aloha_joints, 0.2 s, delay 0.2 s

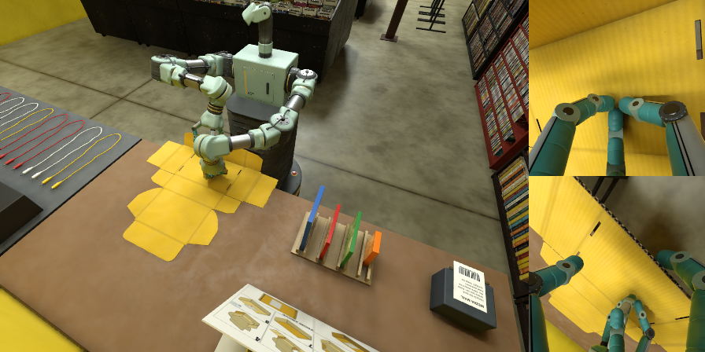R joints 108 16 -94 109 -136 120 128, 492 -54 83, 37 -18 -91, -15 95 -25, 89, tips 0 -50 147, 51 26 147, -43 25 146. L joints 89 8 -78 49 -121 125 107, 573 23 17, -26 -25 -93, -31 94 -16, 5, tips 0 11 143, 10 -6 146, -7 -6 145. Torso joints 214. Base. Camera 1077 484 768, -59 -27 -76, -42 91 0
[1.560, 0.136, -1.365, 0.859, -2.103, 2.176, 1.870, 0.04, 0.000, 0.011, 0.143, 0.010, -0.006, 0.146, -0.007, -0.006, 0.145, 1.888, 0.285, -1.634, 1.898, -2.365, 2.096, 2.234, 0.62, 0.000, -0.050, 0.147, 0.051, 0.026, 0.147, -0.043, 0.025, 0.146, 0.214, 0.000, 0.000, 0.000]

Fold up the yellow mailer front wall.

[1.533, 0.139, -1.353, 0.872, -2.104, 2.151, 1.882, 0.08, 0.000, -0.002, 0.135, -0.017, 0.010, 0.124, 0.017, 0.010, 0.125, 1.780, 0.297, -1.602, 1.564, -2.269, 2.000, 2.058, 0.48, 0.000, -0.050, 0.147, 0.034, 0.024, 0.145, -0.043, 0.025, 0.147, 0.214, 0.000, 0.000, 0.000]
